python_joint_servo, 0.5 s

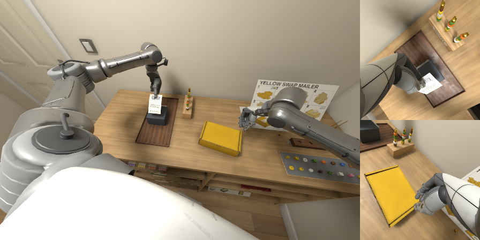R joints 57 49 -61 118 61 -74 45, 581 -105 159, -26 -7 -96, 80 54 -26, 11, tips 16 37 134, 25 64 135, 6 64 136, -11 65 131. L joints 49 69 -46 97 90 -98 54, 555 408 186, -70 -23 -67, -64 -21 74, 0, tips 17 -43 134, 18 -55 134, 7 -49 68, -11 -46 60. Torso joints 835. Base. Head 26 52. Camera 123 34 666, 55 27 -79, 44 -90 0
right.servo_j([0.990, 0.863, -1.073, 2.058, 1.063, -1.291, 0.789])
right.gripper.move(0.011)
right.move_thumb(0.016, 0.037, 0.134)
right.move_index(0.025, 0.064, 0.135)
right.move_middle(0.006, 0.064, 0.136)
right.move_ring(-0.011, 0.065, 0.131)
left.servo_j([0.852, 1.202, -0.799, 1.686, 1.563, -1.716, 0.936])
left.gripper.move(0.000)
left.move_thumb(0.017, -0.043, 0.134)
left.move_index(0.018, -0.055, 0.134)
left.move_middle(0.007, -0.049, 0.068)
left.move_ring(-0.011, -0.046, 0.060)
torso.move(0.835)
base.move(0.000, 0.000, 0.000)
head.move(0.457, 0.907)

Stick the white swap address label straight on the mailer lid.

right.move_thumb(0.017, 0.037, 0.134)
left.servo_j([0.869, 1.181, -0.811, 1.743, 1.541, -1.730, 0.841])
left.move_thumb(0.018, -0.056, 0.129)
left.move_index(0.020, -0.046, 0.131)
left.move_middle(0.007, -0.048, 0.068)
